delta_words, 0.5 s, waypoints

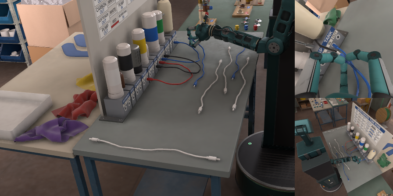R 148 783 1952, -60 53 60, 56 81 -16, 7, tips 0 -6 129, 13 7 136, -13 7 136. Base. Camera 850, -6 50 86, 99 12 0

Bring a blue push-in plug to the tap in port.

R left 27 down 10 near 20 tipaway 4 ccw 9 tipright 16 close 7t500500501i486492488m514492488 B500500500
